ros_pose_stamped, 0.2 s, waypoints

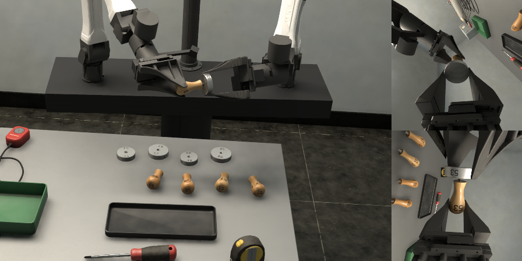R 450 -41 247, 88 37 -30, 29 10 95, 33. L 423 23 249, 34 -94 1, 51 17 -84, 52. Camera 1859 -113 1035, -84 7 -54, 4 100 5
right_pose: {position: {x: 0.4505, y: -0.0414, z: 0.2466}, orientation: {x: 0.453, y: 0.669, z: 0.494, w: 0.322}}
right_gripper: {position: 0.0333}
left_pose: {position: {x: 0.4232, y: 0.0232, z: 0.2486}, orientation: {x: 0.078, y: 0.698, z: -0.639, w: 0.313}}
left_gripper: {position: 0.0525}

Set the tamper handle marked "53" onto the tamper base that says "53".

right_pose: {position: {x: 0.4496, y: -0.0403, z: 0.2460}, orientation: {x: 0.450, y: 0.671, z: 0.493, w: 0.323}}
right_gripper: {position: 0.0284}
left_pose: {position: {x: 0.4235, y: 0.0236, z: 0.2476}, orientation: {x: 0.075, y: 0.699, z: -0.639, w: 0.312}}
left_gripper: {position: 0.0476}
